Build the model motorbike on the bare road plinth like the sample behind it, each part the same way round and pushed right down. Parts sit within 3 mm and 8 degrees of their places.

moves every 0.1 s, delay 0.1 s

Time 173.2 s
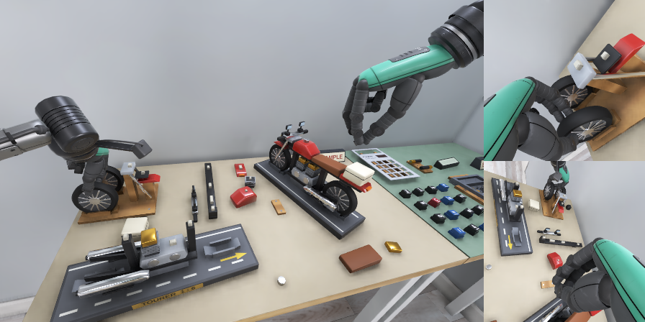C533 R550535322501600500407501536000t516544623i524553625m505550625r490542560l479540555e617531262 L419582340468594492525500403019t515471624i523438625m506437625r490459566l479461560e392542250

Lt500499500i500499500m500505500
Lt500501500
Lt501493498i500504499m500502499r500500499l500500499
Rm500498499 Lt502483495i499508498m500504497r500500497l500500497
Lt502476492i499511497m500508496
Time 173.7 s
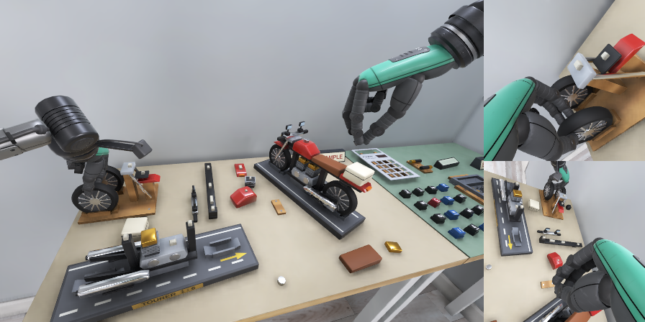C533 R550535322501600500407501536000t516544623i524553625m505550625r490542560l479540555e617531262 L419582340468594492525500403016t515470624i524439625m506439625r490459565l479461559e392542250

Lt502479493m500509496r500500497l501500497
Rt500502500m501498499 Lr500500497l501499497
L500495499i498511496r500500497
L500488499r500500497l500500498
Rm499498499 L500482500r500500497l500500498
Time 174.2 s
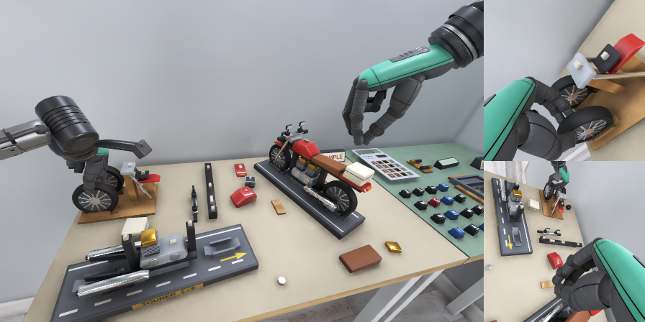C533 R550535322501600500407501536000t516544624i524553625m506550625r490542560l479540555e617531262 L419580340468594492525500403015t515469624i524439625m507439625r490460560l479460554e392541250

L500480500
L500485500r500499497l500499498e501491502
hold
hold
Lr499499499l500499499
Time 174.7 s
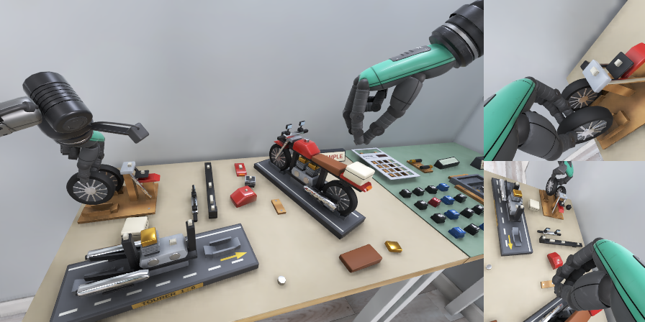C533 R550535322501600500407501536000t516544624i524553626m505550625r490542560l479540555e617531262 L419574340468594491525499403015t515469624i524439625m507439625r490459557l478459552e392538250

hold
Rm501498499
L500495499
L501485499
L504474493500499500500
Rm499498499 L512469480
